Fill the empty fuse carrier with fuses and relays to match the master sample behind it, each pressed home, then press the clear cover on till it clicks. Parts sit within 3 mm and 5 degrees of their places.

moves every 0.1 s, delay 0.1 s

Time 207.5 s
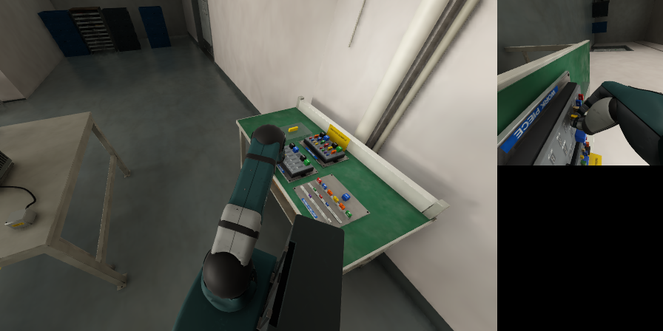C546 R553685455564570532462492592000t514540624i516554626m506545563e514582358 E432546

R502512496
R502511496
Rt504522490
hold
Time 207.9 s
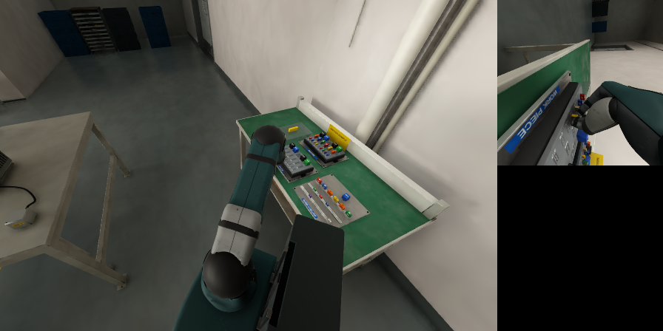C546 R553686455564570532462492592000t514541623i516555626m506545563e514582359 E432546

R502510496498500500500
hold
hold
R500505499t502511496i503485495
R500500500498500501500t500499500i500499500
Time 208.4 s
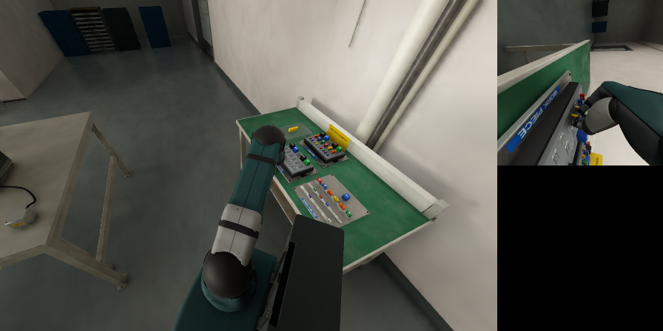C546 R553686455564570532462492592000t514541623i516555626m506545563e514582359 E432546

R500500500t500498500i500502500
R500500500t500496500i499504500
R500497499
R500494499
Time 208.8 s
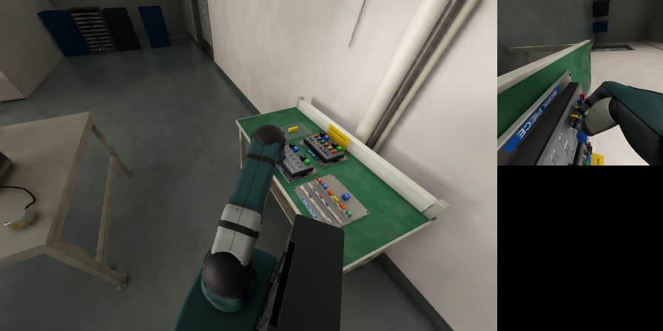C546 R552686455563571531462493592000t514538624i516558627m506545562e513581358 E432546

R501493499t501500500i499503499m500500501
R501494497t501499500i500501499m500499505
R502496494i500500499m500499504
R503498493t501498501m500499507
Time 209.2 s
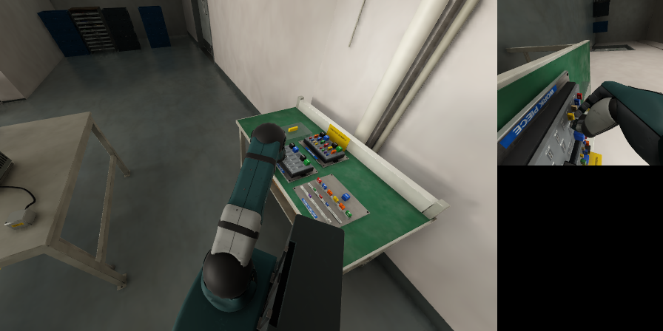C546 R552683454564571531462493592001t514537624i516560626m506544565e513579357 E432546

R502503495500500500500i500499500m500500503
R501506498500500500500
R501507499m500500502
R501507498
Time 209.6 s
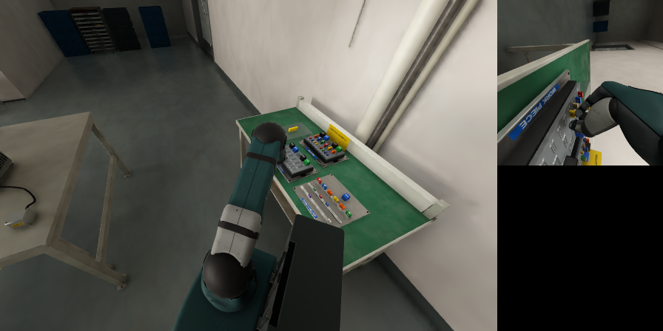C546 R553684452564570531463493593002t515535624i515560626m506544569e514579357 E432546

R501507498i500498500m500500502
R501507499m500500502
Rm500500502
Ri500497499m500500502
Ri501497499m500500502
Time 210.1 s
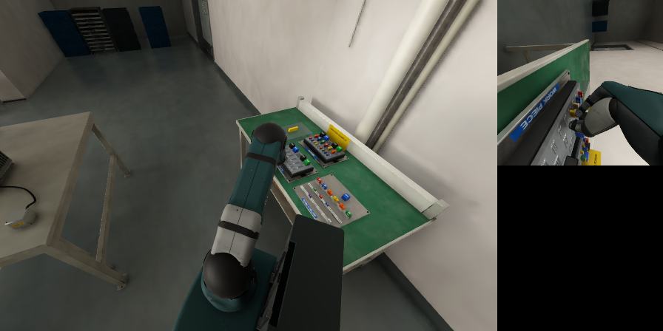C546 R553684453564570532463492593002t515535625i515560626m506544572e514579357 E432546

hold
R501506499
R500501499i501497499
R499497500i501496499
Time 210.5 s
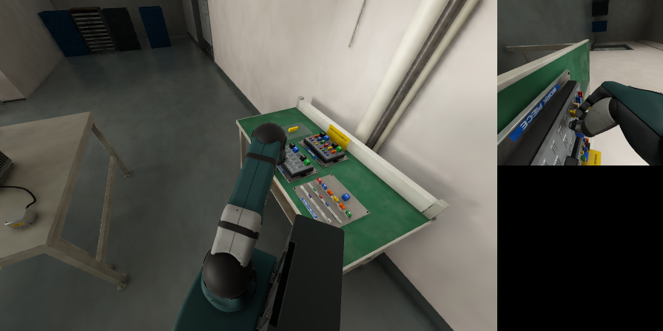C546 R553684453564570531463493593002t515535625i516560626m506544574e514579357 E432546

R499497500
R500498500
hold
Ri500498499
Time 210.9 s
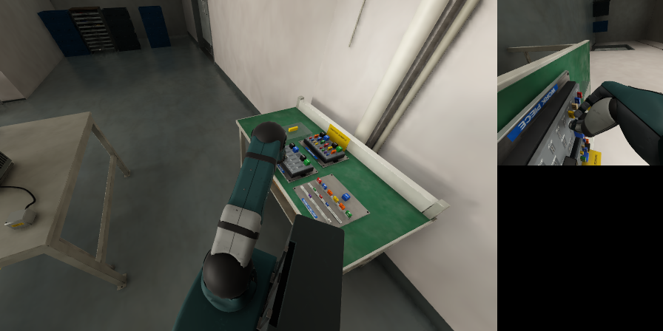C546 R553683452564570531463493593001t515535625i516558625m506544574e513578356 E432546

hold
hold
R501500499i499501500
Ri499502501
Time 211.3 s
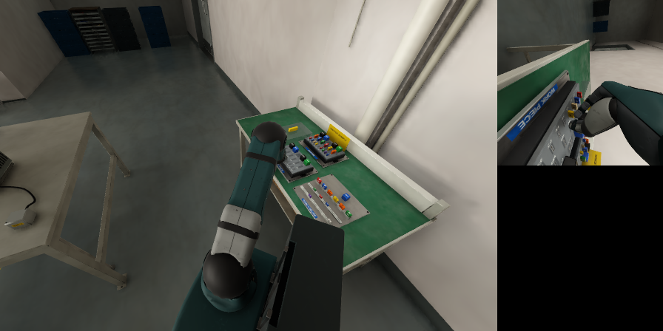C546 R553683452564570531463493593000t515535625i516557624m506544574e513578356 E432546

hold
hold
hold
R500490499t500497500i500503500
R498481495
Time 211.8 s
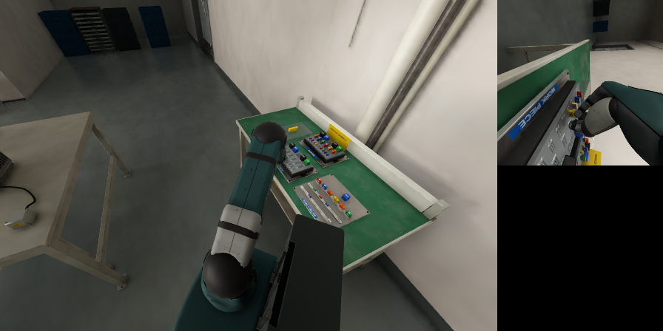C546 R553682452564570531463494593002t515534625i516559626m506544574e513577356 E432546

R492479484498500501500
R486481474496500503500
R483488467495500503500
R482496464495500503500
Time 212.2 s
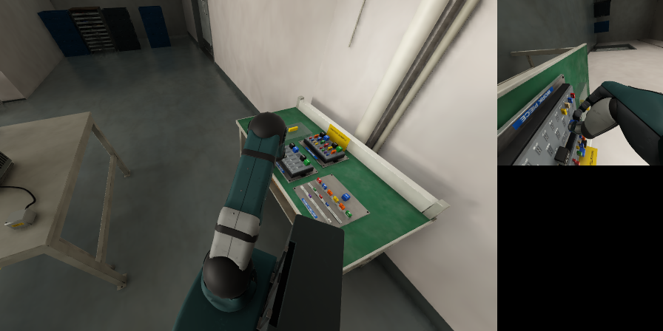C546 R547674442562574528463497593006t515532625i516561626m506544574e510565349 E432546

R483499467496500502500
R486500473497500502500
R492500485
R498500495
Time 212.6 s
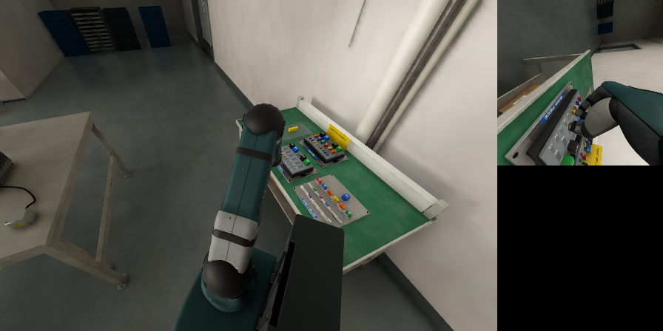C546 R541674431560576525463499593006t515532625i516561626m506544574e508559345 E432546

R500501500499500500500
hold
R500500500
B500500499
B503500496
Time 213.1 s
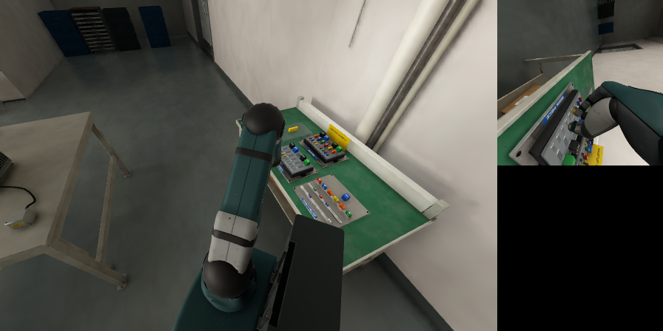C546 R541674430560576524462500593006t515532625i516561626m506544574e508559345 E432546

B508500491
B513500487
B518500483
B524500478
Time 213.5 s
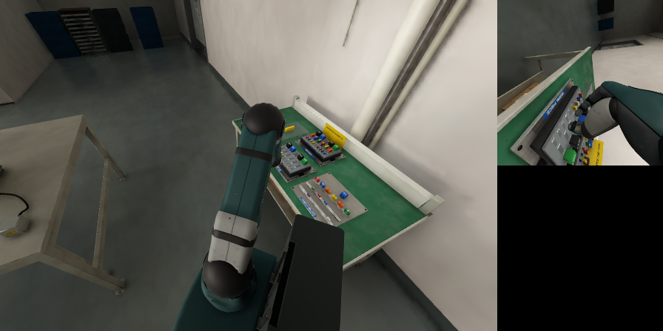C546 R541674430560576524462500593006t515532625i516561626m506544574e507559345 E432546

R500500500 B529500473
R500500500 B533500469
B538500462
B542499456
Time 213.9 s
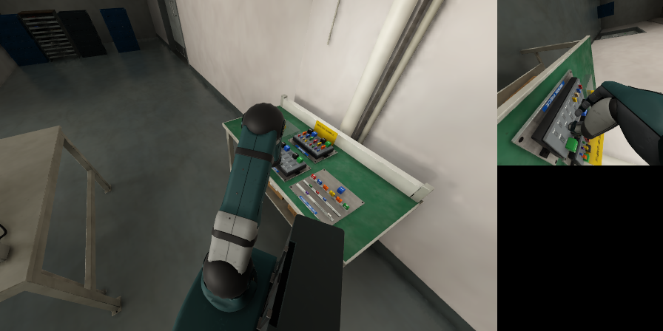C546 R542674430560576524463500593006t515532625i516561626m506544574e507559345 E432546

B546499449
R500500500 B550499444
B554499438
B557498432
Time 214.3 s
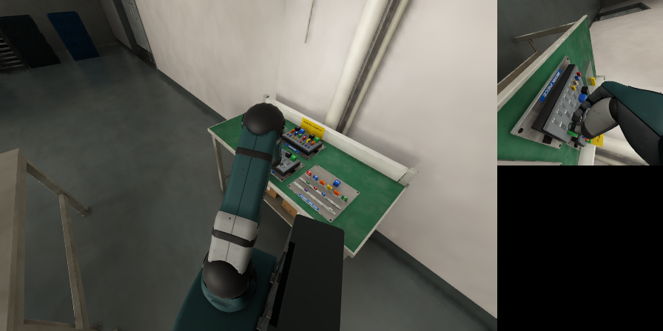C546 R542674430560576524463500593006t515532625i516561626m506544574e507559346 E432546

R501500500 B559497426
B561497424
B563497422
B565496419
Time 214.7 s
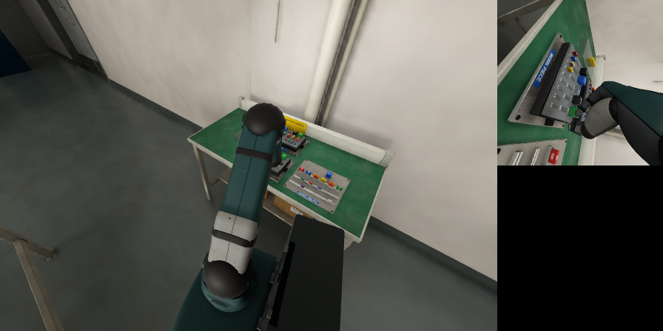C546 R542674430560576524463500593006t515532625i516561626m506544574e507558346 E432546

B566496416
B567495416
B567495415
B567495417
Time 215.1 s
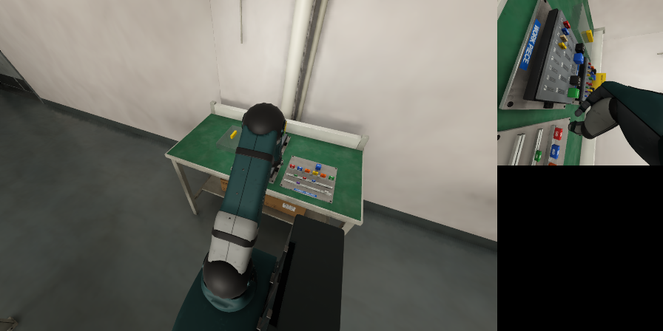C546 R542674430560576524463500593006t515532625i516561626m506544574e507558346 E432546

B566495419
B565495420
B563495422
B561495425
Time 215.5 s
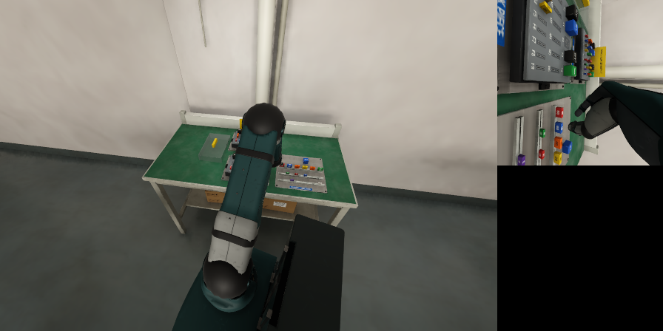C546 R542674430560576524463500593006t515532625i516561626m506544574e507559346 E432546

B559496429
B556496433
B552496435
B549497440
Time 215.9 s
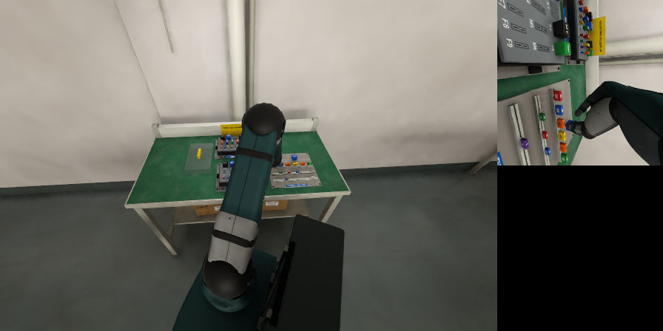C546 R542674430560576524463500593006t515532625i516561626m506544574e508559345 E432546

B545497447
B541497450
R500500500 B536498456
B532498463
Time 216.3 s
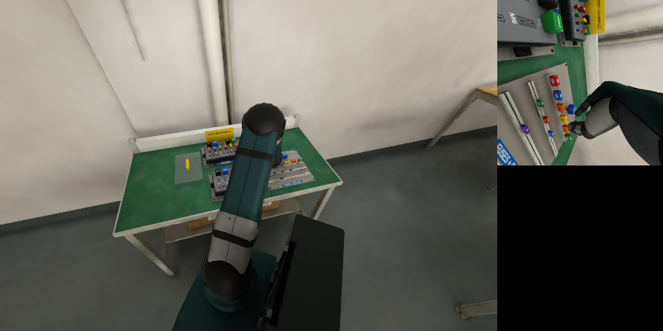C546 R542674430560576524463500593006t515532625i516561626m506544574e508559345 E432546

B527498469
R500500500 B522499476
B516499484
R499500500 B511499488
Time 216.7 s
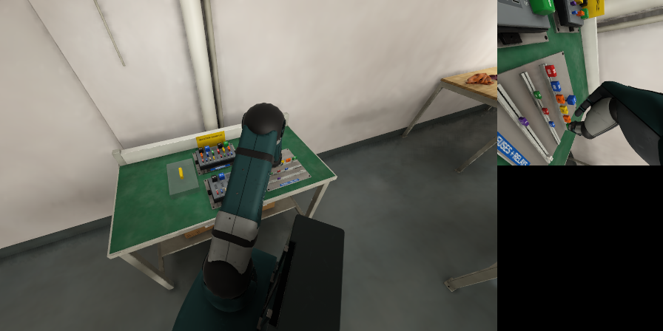C546 R542674430560576524463500593006t515532625i516561626m506544574e508559345 E432546

B506499493
hold
hold
hold
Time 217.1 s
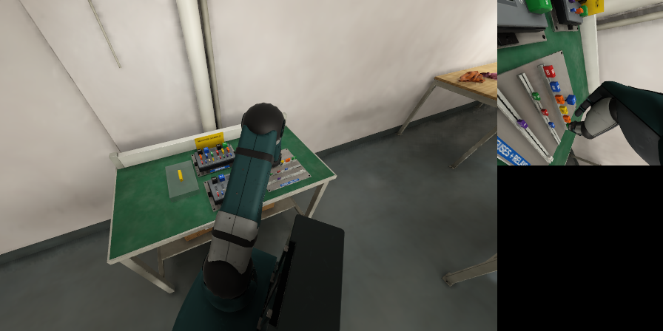C546 R541674430560576524462500593006t515532625i516561626m506544574e508559344 E432546

hold
R500500500
hold
hold
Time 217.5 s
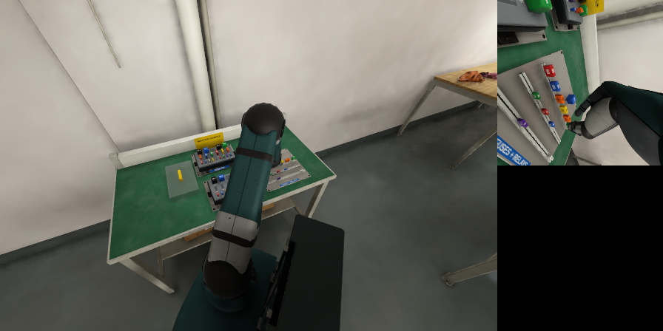C546 R541674430560576524463500593006t515532625i516561626m506544574e508559345 E432546

hold
hold
R500512501
R500525503501499499500
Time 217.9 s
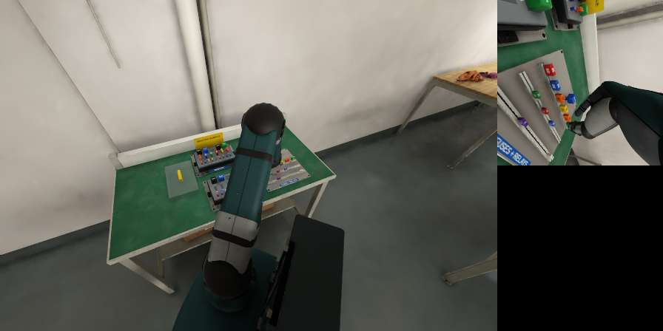C546 R541674430560576524463500593006t515532625i516561626m506544574e508560346 E432546

R501531504501498498500
R501532503501498498500
R500525502
R499517502500499499500
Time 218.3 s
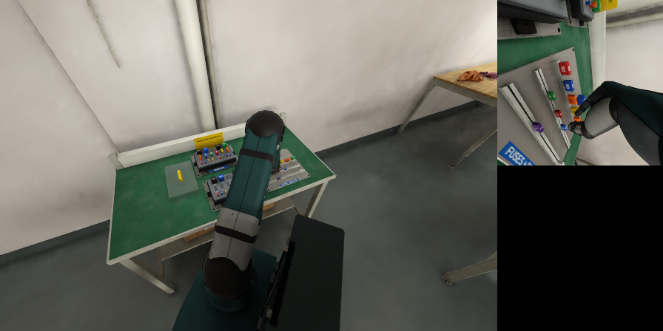C546 R542688432561575526461500592006t515532625i516561626m506544574e510570352 E432546

R499509501
R500502500
hold
hold
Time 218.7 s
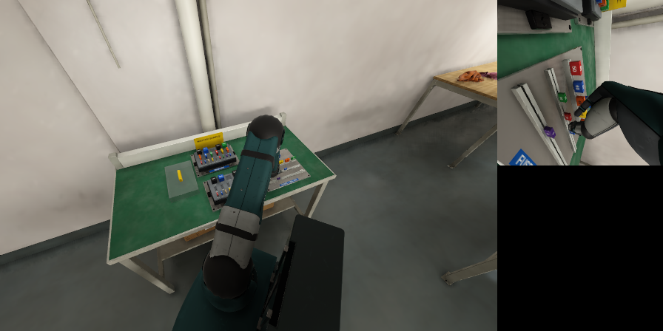C546 R542691432562574526460500592006t515532625i516561626m506544574e511571354 E432546

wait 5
R499500501
hold
R499500500
hold
hold
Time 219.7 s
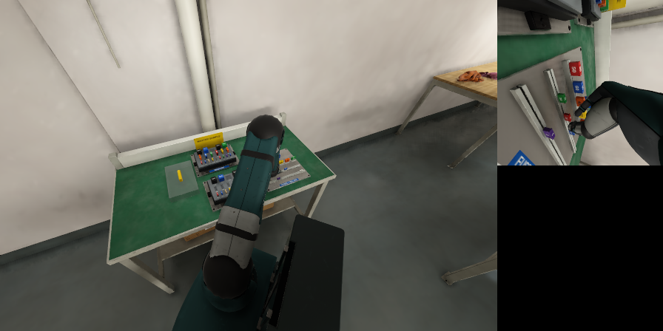C546 R541691432561574527460500592006t515532625i516561626m506544574e510571354 E432546

R500504499
R499508499
R499508499
R500506500
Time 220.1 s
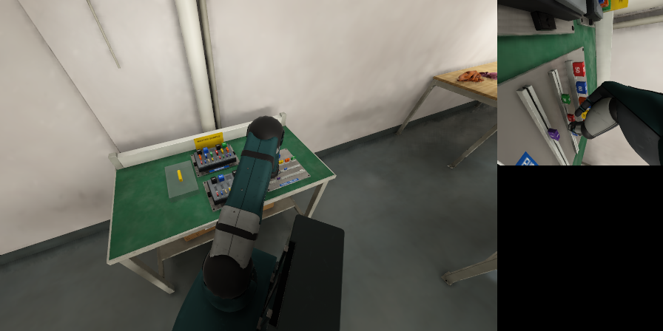C546 R541694432561574526460500592006t515532625i516561626m506544574e511573355 E432546

hold
R500501500
Rt500506500i500495500
hold
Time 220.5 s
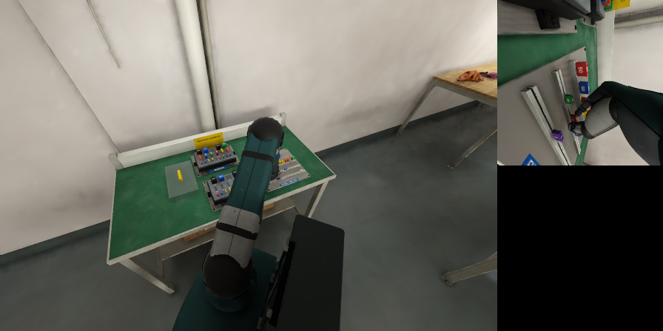C546 R541694432561574527460500592005t515532625i516561626m506544574e511574355 E432546

Rt500506500i500494500
Rt500506500i501494500
Rt500505500i501494500
Rt500502499i500497499
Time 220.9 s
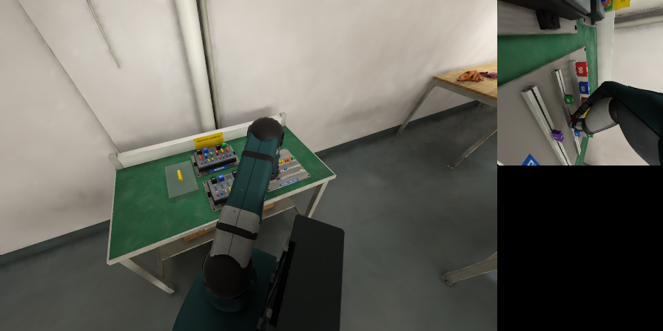C546 R541694432561574527460500592000t515538625i516556627m506544574e511574355 E432546

Rt501505497i501494497m500500499
Rt502509496i502490496m500500497
Ri501493496
Rt501511497i501494497m500500497
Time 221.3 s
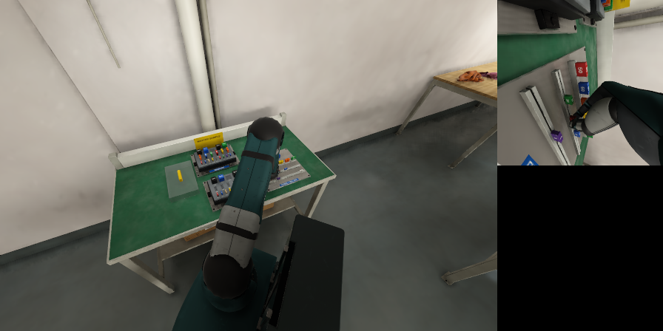C546 R541694432561574527460500592000t515537624i516553626m506544572e511574355 E432546

Rm500500497
Rt501509497m500500497
R500500500
R500499500t501507498i502491497m500500497
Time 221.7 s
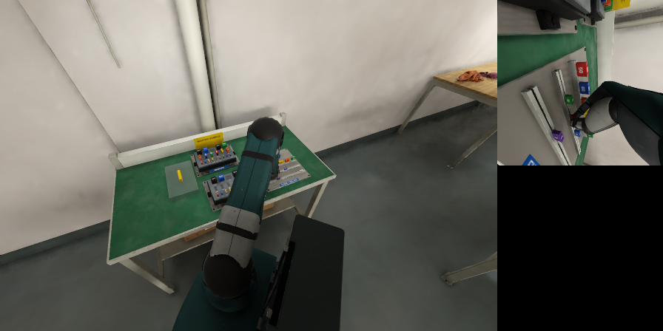C546 R541694432561574527460500592000t515540624i516555626m506544569e511574355 E432546

R500492500
R500484500
R500476501m500500497
R501470503
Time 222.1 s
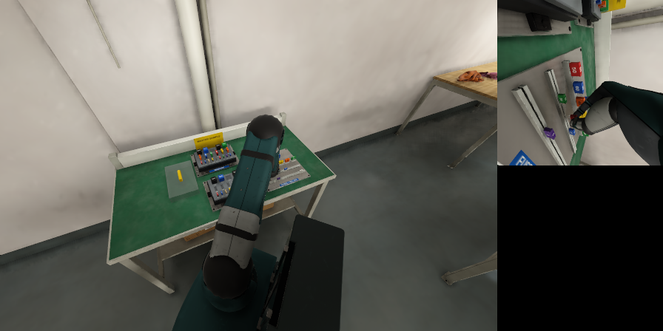C546 R541688432561574527460500592000t515539624i517555626m507544566e510569352 E432546

R505465512
R509466523m500501498
R513476535
R515489543
